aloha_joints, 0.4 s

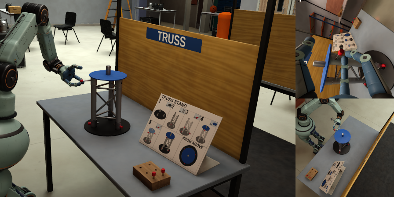R joints -33 38 107 -62 95 -14, 402 25 994, 9 -97 -22, 13 23 -97, 54, tips 0 -85 142, 9 5 146, -9 5 147. Torso joints 258. Base. Camera -548 -1309 1484, 70 63 -33, 68 -73 6
[-0.578, 0.667, 1.859, -1.086, 1.652, -0.244, 0.38, 0.000, -0.085, 0.142, 0.009, 0.005, 0.146, -0.009, 0.005, 0.147, 0.258, 0.000, 0.000, 0.000]

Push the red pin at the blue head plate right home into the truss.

[-0.642, 0.676, 1.842, -0.958, 1.722, -0.168, 0.43, 0.000, -0.097, 0.137, 0.009, 0.005, 0.146, -0.009, 0.004, 0.147, 0.258, 0.000, 0.000, 0.000]
